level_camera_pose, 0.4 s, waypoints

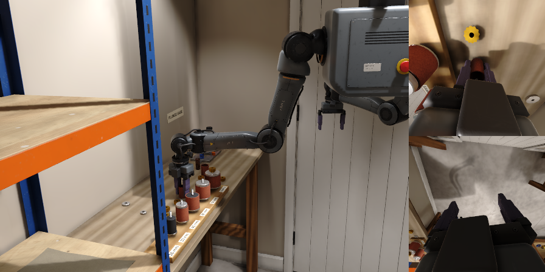R 603 487 1785, 0 100 0, 100 0 -10, 94. L -113 641 1422, 0 100 0, -84 0 55, 30. Base. Camera 668, -1 27 96, 100 4 0
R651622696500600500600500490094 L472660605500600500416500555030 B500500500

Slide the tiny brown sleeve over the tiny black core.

L470650598500600500412500547020
